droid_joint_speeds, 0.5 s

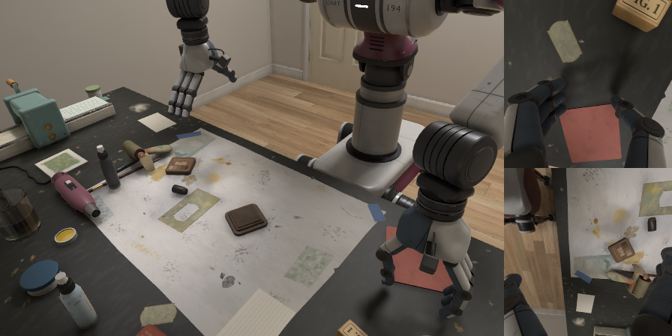R joints 148 12 24 90 -31 -56 21, 609 -188 162, -5 -1 -100, 99 12 -5, 126, tips 0 -102 125, 23 102 129, 0 101 129, -23 102 129. L joints 122 37 36 70 -66 -50 122, 697 398 26, 14 7 -99, 19 -98 -4, 69, tips 0 45 145, 23 -42 146, 0 -42 146, -23 -42 146. Torso joints 138. Camera 1097 465 516, -56 -59 -58, -69 72 -7

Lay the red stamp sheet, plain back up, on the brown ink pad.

[0.00, 0.00, 0.00, 0.00, 0.00, 0.00, 0.00, 0.00, 0.000, 0.000, 0.000, 0.000, 0.000, 0.000, 0.000, 0.000, 0.000, 0.000, 0.000, 0.000, -0.03, 0.01, 0.00, -0.04, 0.01, 0.02, -0.04, 0.45, 0.000, 0.000, 0.000, 0.000, 0.000, 0.000, 0.000, 0.000, 0.000, 0.000, 0.000, 0.000, 0.000]
